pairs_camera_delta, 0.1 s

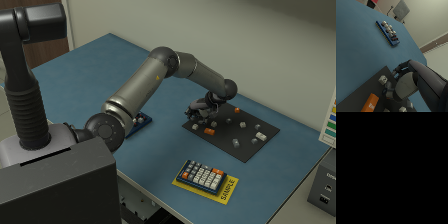R 103 38 1496, -1 78 62, -85 -34 41, 9, tips 14 24 91, 15 55 92, 6 37 62, -8 34 55. Base. Camera 1787, 1 -78 -62

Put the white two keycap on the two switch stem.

position x=-1 y=+6 z=+2 thumb thumb_x=+0 thumb_y=+0 thumb_z=+0 index index_x=+0 index_y=+0 index_z=+0 middle middle_x=+0 middle_y=+0 middle_z=-1 ring ring_x=+0 ring_y=+0 ring_z=+0 | base forward=+0 left=+0 turn_left=+0.0
